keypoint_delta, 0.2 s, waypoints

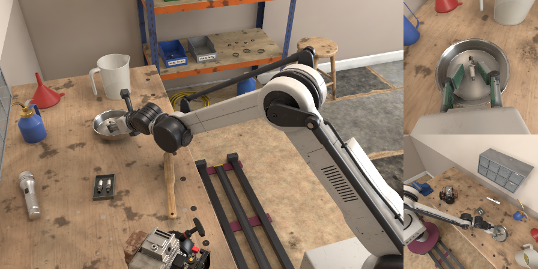R -308 830 1028, -59 56 58, 71 1 71, 31. Camera 863, 0 65 76, 100 0 0

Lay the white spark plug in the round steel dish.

R506478494500499500500499500
